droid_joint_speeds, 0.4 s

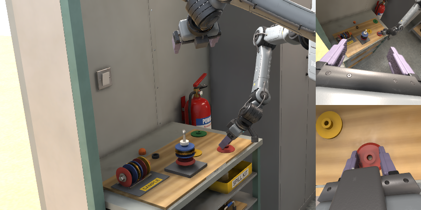R joints 26 81 -96 117 21 -60 112, 302 -474 44, 48 -42 -77, -66 -75 0, 48. L joints 109 46 -80 85 -64 51 -110, 537 119 613, -3 -84 -54, -100 -2 9, 94. Torso joints 759. Base. Camera 773 1344 835, -9 -95 -30, -99 12 -7

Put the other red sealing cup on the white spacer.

[0.00, -0.01, 0.00, -0.01, 0.00, 0.00, 0.00, 0.91, 0.00, 0.00, 0.00, 0.00, 0.00, 0.00, 0.00, 0.00, 0.000, 0.000, 0.000, 0.000]
